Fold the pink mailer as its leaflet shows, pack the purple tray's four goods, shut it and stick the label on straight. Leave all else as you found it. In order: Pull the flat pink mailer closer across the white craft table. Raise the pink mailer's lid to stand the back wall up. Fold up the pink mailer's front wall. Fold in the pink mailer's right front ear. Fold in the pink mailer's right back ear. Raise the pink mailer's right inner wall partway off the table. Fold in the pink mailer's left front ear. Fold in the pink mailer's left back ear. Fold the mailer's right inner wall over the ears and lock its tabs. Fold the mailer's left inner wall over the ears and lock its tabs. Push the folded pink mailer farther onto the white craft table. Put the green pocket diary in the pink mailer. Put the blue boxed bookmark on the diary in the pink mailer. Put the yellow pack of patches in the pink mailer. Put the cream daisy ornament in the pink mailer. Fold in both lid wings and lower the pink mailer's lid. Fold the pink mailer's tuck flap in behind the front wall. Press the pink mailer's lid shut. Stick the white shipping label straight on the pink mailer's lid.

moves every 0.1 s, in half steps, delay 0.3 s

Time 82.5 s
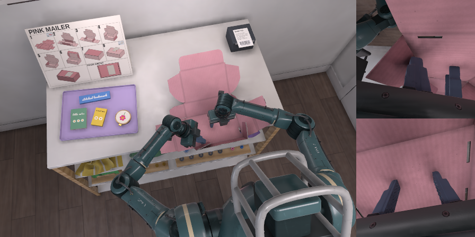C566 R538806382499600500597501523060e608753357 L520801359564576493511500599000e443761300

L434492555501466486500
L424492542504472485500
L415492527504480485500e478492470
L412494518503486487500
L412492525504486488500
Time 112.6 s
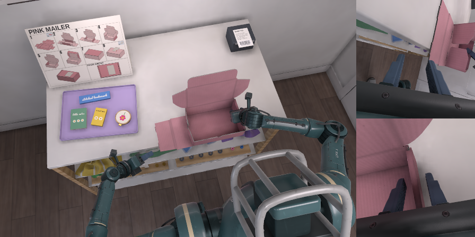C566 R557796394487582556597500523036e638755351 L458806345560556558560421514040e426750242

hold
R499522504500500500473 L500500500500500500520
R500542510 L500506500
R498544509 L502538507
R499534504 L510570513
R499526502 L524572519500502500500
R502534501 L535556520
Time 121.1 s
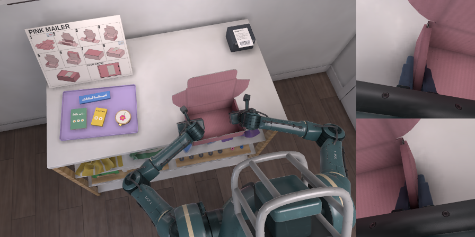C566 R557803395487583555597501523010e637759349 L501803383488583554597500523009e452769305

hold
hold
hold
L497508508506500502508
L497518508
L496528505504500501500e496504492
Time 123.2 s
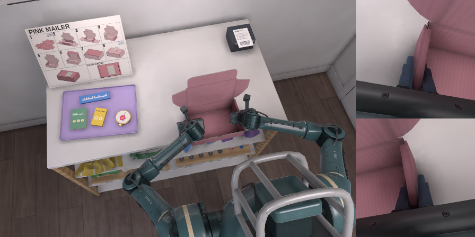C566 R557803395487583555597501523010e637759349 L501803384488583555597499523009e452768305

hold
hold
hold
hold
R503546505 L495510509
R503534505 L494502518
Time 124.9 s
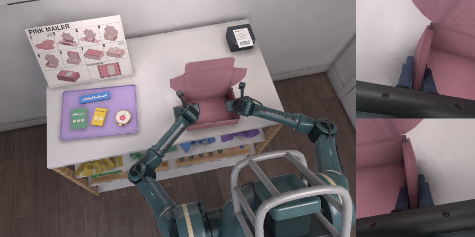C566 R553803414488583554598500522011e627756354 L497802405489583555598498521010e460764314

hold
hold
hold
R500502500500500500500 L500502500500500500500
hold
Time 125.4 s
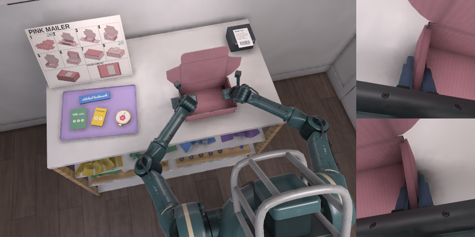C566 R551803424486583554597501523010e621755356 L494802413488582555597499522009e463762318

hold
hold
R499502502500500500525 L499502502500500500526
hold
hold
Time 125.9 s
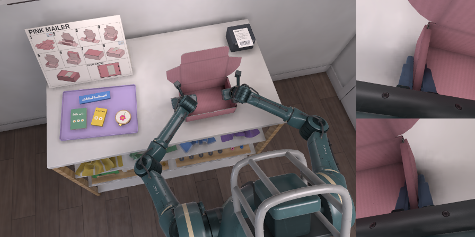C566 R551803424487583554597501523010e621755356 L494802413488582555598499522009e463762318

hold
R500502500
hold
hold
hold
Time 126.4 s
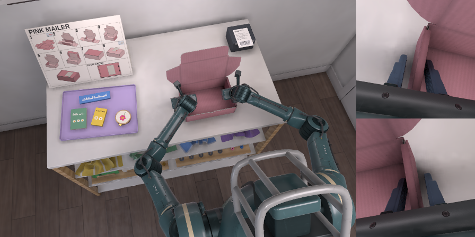C566 R551803424487583554597501523035e621754356 L494802413488583555598499522035e463762318

L500500500
R503494500506500499500 L502482494502500501500
R504484498 L504458488
R505474497 L503430480
R504470495 L503416474
R503468492 L484424459498498499500
R503466490 L462446442494494498500
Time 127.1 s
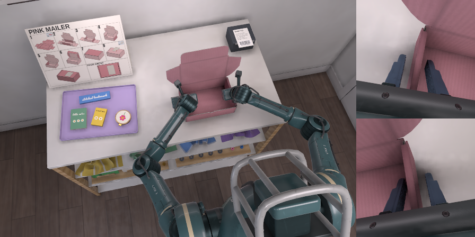C566 R551800424487582556597500523035e623754356 L495794411488582556598500522035e461760317

R504460488 L442468429491494495500
R503456487 L430486424491494495500e435494444
R504456485500498500500 L424494422490492497500e434490438
R508458486498494499500 L427496422488492496500
R515460484497488495500 L427496422489494494500
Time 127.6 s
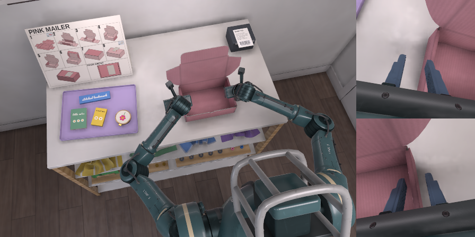C566 R552790421487582556597500523035e625750356 L483780395488585552597498526035e448756309

R518464484495480493500 L425496423489494494500
R521470483495476493500 L424496422488492496500
R522478485493476492500e531478496 L427496422490492497500
R522480485493474492500e532478495 L427496422491492495500
R522480485493474492500 L425494423489492494500
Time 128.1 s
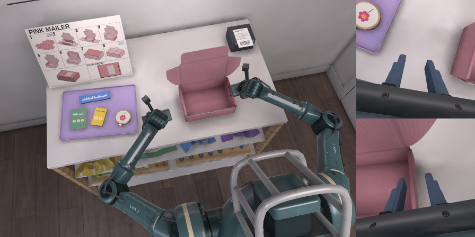C566 R556779417482584551593497536035e632745356 L463779375488590543595497532035e433753290

R522482485493474492500 L427494425488494496500
R524480486493474492500 L428494423490494497500
R524480486493474492500 L427494422491492495500
R524480483493474492500 L425492421489492494500
R522480485493476492500 L427494425489494494500
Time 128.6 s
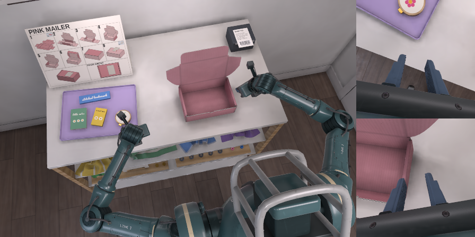C566 R562774412477588542581494558035e639740355 L443777354489593534592497539035e423744267

R524480486493476492500 L427494425490494497500
R525480484493474492500 L427494422490492497500
R525482484493474492500 L428492423491492495500
R525480484493474492500 L427492422491494495500
R524480486493476492500 L428494423491494495500e519450454
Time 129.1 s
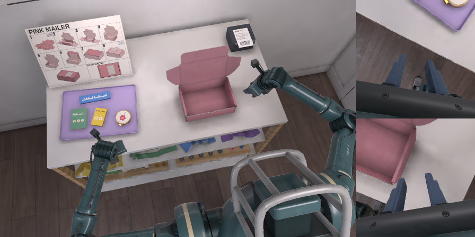C566 R568768408475592531565493576035e644737353 L423775333491597525589497545035e422726245

R522480485493476492500 L428494423489492494500e518462461
R524480483493474492500 L427492422489492494500
R525480484493474492500 L428492423490494497500
R527480485493474492500 L427492422490494497500
R525480484493474492500 L428494423490492497500
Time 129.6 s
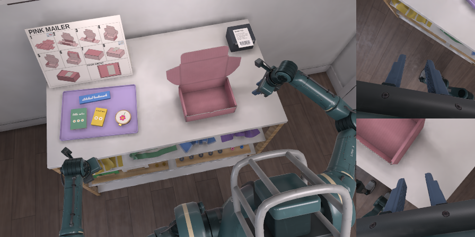C566 R575763403475595519544493589035e647734352 L403773313495599516586496551035e427711232

R525480484493474492500 L427494425491492495500
R525480484493476492500 L427492425491492495500
R527478485493476492500 L427492422488492496500
R525478484493474492500 L430494424488494496500
R524480486493476492500 L431494426490494497500
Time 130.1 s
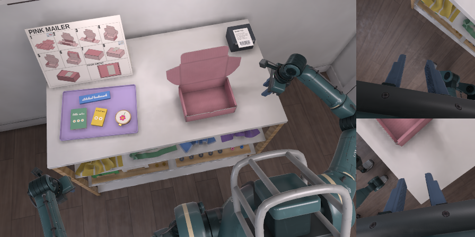C566 R582757399478597508521497598035e648730352 L383771292498600507582498557035e429708229

R516488490497484495500 L453496450494496498500
L480498480
R503500500
R502500501498500499500
R500500500
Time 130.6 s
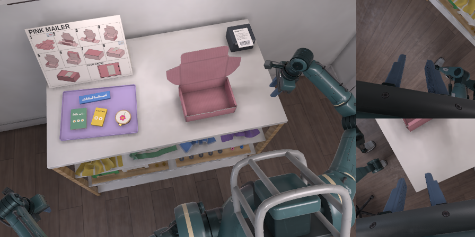C566 R587753396482598501504499600035e649728351 L369770277501600501580499560035e428710231

hold
hold
hold
L500498497
hold
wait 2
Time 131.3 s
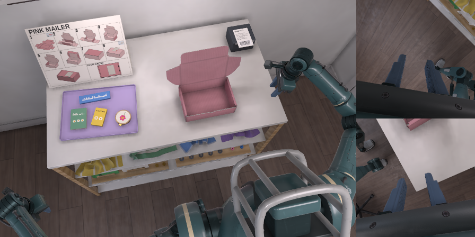C566 R587753396483598500504500600035e648728352 L369770277500600500580499560035e428710231

B501501498
B503504489
B506510475
B511516460
B515520448
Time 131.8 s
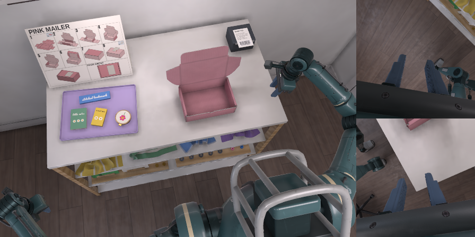C566 R588753396483598501505500600035e649728351 L368770280500600500580499559035e427710233

B517524438
B519526430
L500500500 B521528427
B521528428
B520527429
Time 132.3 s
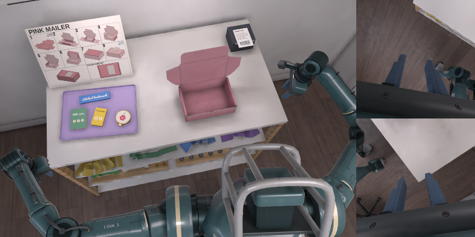C566 R602753393483598504525500597035e653728336 L364770323501600500591499542035e412710265

B518524435
B515521445
B512516457
B508512469
B504506484
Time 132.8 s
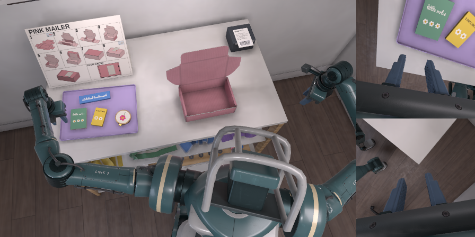C566 R619753386485598508548500588035e654728318 L371770377501600500598500518035e403710309

hold
hold
hold
hold
L500506500500500500540
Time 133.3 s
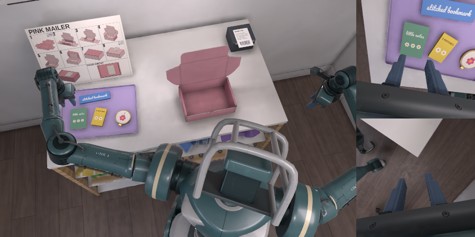C566 R623753383485598509553500585035e654728314 L374770389500600500599500513035e402710319

L494534498500500500540
L488564499500500500540
L490582500500500500540
L496578499502500501539
L498548499
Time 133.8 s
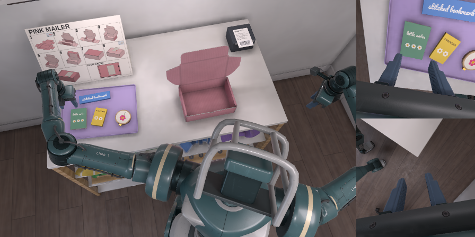C566 R623753383485598509553500585035e654728314 L373777389501600500599499513057e402711320

hold
L500500500
hold
L500506500
L500538500
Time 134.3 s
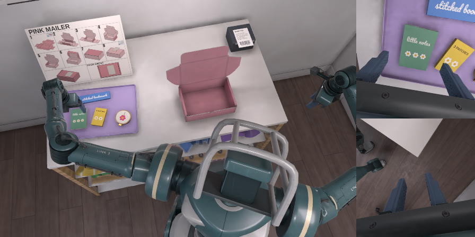C566 R623753383485598509553500585035e654728314 L372788389500600500599500513096e402713322

L500572500
L500576500
L500556500
L500538500
L500528500
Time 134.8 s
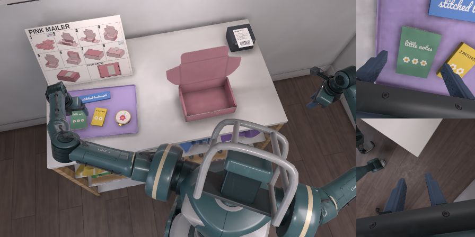C566 R623753383485598509553500585035e654728314 L372800389500600500599500513096e402717325

hold
L500504500
hold
hold
hold
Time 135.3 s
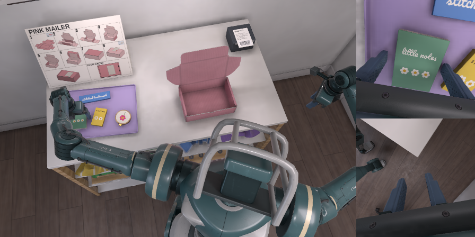C566 R623753383485598509553500585035e654728314 L372806389500600500599500513096e402719326

L500500500499500502469
hold
hold
hold
hold
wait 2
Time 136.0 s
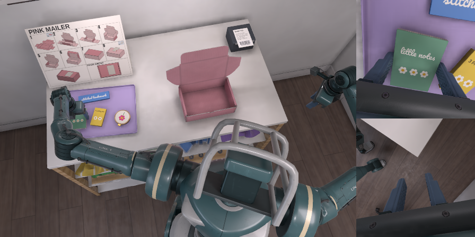C566 R623753383485598509553500585035e654728314 L372806389499600500599501513074e402720326

hold
hold
hold
L498502499
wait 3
L500470500
L503436500
L517416501501508498500
L539422503501516498500
L560450504498526499500
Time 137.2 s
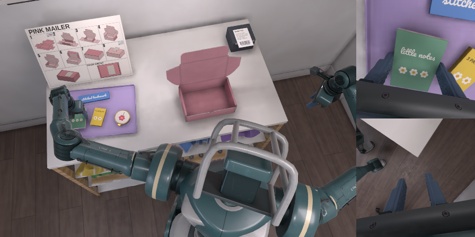C566 R622753383485598509553500585035e654728314 L372799388499600500599501513074e402717324

L575478505498534499500
L581492507500538500500
L581492507500538500500
L582492506498538499500
L582490506498536499500
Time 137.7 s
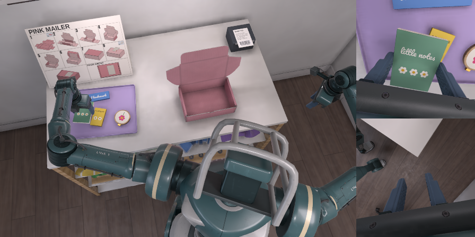C566 R623753383485598509553500585035e654728314 L388787389499600500599501487074e402710318

L582492506501536498500
L581492507501536498500
L581492507500538500500
L580492505498538499500
L582492506498538499500
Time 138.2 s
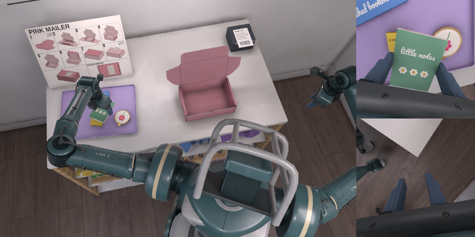C566 R623753383485598509553500585035e654728314 L411785391500600501589501454074e402709318

L581492507500536500500
L582494506500536500500
L582492506498538499500
L581492507498538499500
L583492507500536500500
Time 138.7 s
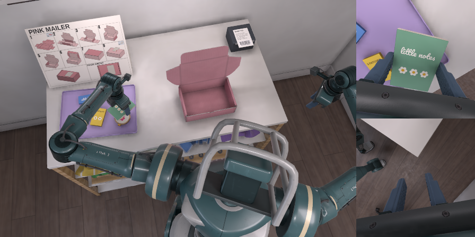C566 R623753383485598509553500585035e654728314 L433783392499600500567501426074e402715324

L583492507500536500500
L585492508500536500500
L591494511500534500500
L599494514500530500500
L605496519500522500500e558566584
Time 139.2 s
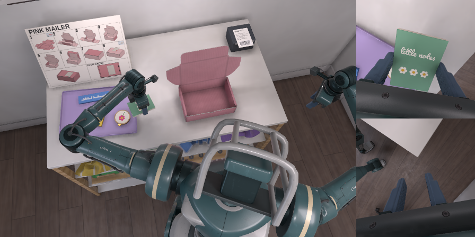C566 R623753383485598509553500585035e654728314 L455781394499600500538500408074e406729337

L604498523498512499500e567550583
L604500526e574532581
L603500528501502498500e571506574
L603500528e571488568
L603500528e576484565
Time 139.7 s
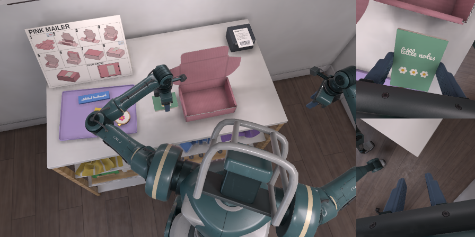C566 R623753383485598509553500585035e654728314 L483780398500600499522499402074e422745359

L602500529e581488559
L600500528e586490552
L603500528e585480547
L594500526e584482538
L559500516e552490521
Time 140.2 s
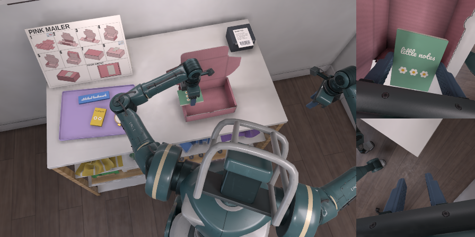C566 R623753383485598509553500585035e654728314 L511780406499600500521500402074e444742376

L521500506
hold
hold
L500532500
L500564500
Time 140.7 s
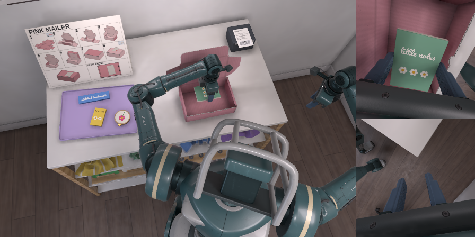C566 R622753383485598509553500585035e654728314 L524780409500600500521500402074e455739381

L497580500
L499574502
L499570502
L500562500
L498548499
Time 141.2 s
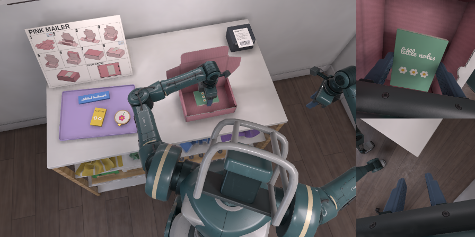C566 R623753383485598509553500585035e654728314 L524795409500600500521500402074e455746379

L500530500
L500514500
hold
hold
L500500500500500500500
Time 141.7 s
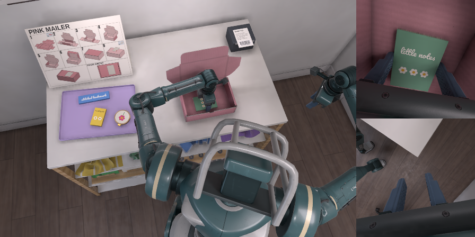C566 R623753383485598509553500585035e654728314 L524805410500600501521501402074e455750378

hold
hold
hold
L500500500500500500518
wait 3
L500498500
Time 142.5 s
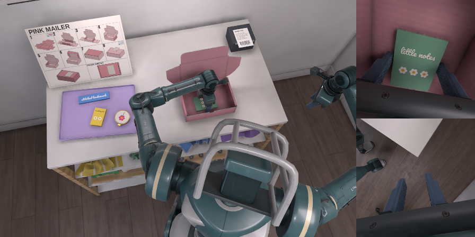C566 R623753383485598509553500585035e654728314 L524805410500600501521501402088e455750378

L500464500498500499500
L501420498
L497394498
L484394495
L454422487
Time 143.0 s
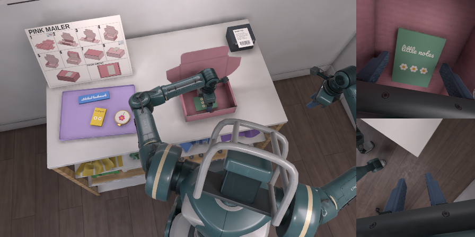C566 R623753383485598509553500585035e654728314 L524797409501600500521500402092e454747379

L423452478
L401480473
L395494471499500502500
L392500469e405480440
L395500471e414480435
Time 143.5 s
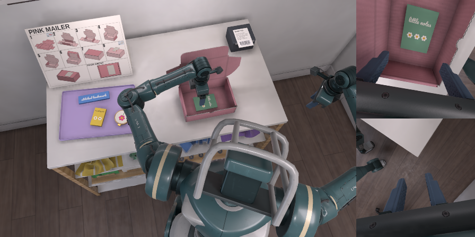C566 R623753383485598509553500585035e654728314 L509779405501600501521501402092e441740375

L394500473e417478427
L392502479
L391502490
L392502501
L392502511
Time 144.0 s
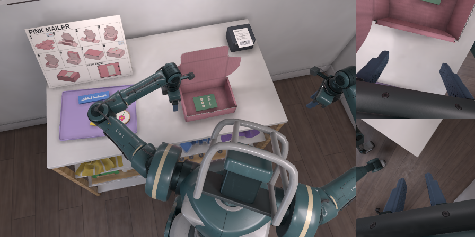C566 R623753383485598509553500585035e654728314 L480779398500600501521501402092e417735357

L393502520
L393504523
L393504523
L393502523
L393502523
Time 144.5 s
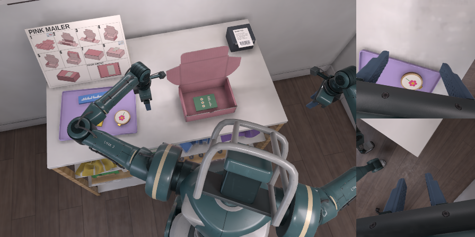C566 R623753383485598509553500585035e654728314 L450780402500600500521500402092e407729340

L392502524
L392502524
L393502523
L393504523
L395504524
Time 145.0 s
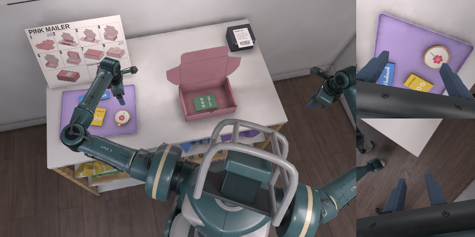C566 R623753383485598509553500585035e654728314 L421781409500600500521500402092e405727335

L393504526499500502500
L410522521
L431544517
L459538511
L486516504
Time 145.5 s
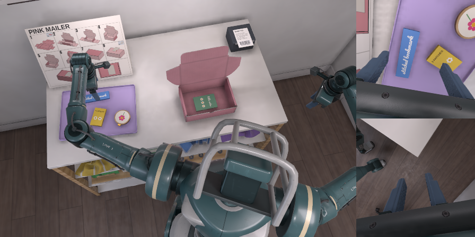C566 R623753383485598509553500585035e654728314 L393783415501600500521499402092e407730341

hold
L502500501
L502502501500500500469
L502522501
L499548502
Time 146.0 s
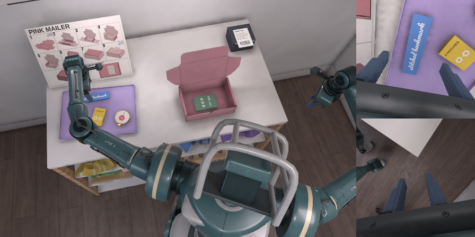C566 R623753383485598509553500585035e654728314 L388788417500600500521500402092e409732344

L497562500
L497562500e505508509
L500548500
L500532500
L500524500
